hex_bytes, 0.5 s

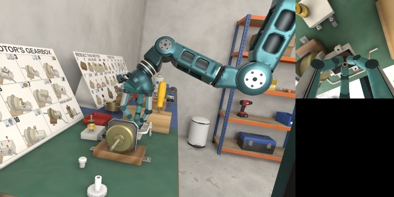R -14 197 597, 0 100 0, 93 0 37, 9, tips 0 -12 152, 12 7 152, -11 6 152. Camera 1077, 3 20 98, 99 -13 0

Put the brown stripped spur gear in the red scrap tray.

8087FF681800800800FFF8008017FF7FA8048028028007FD
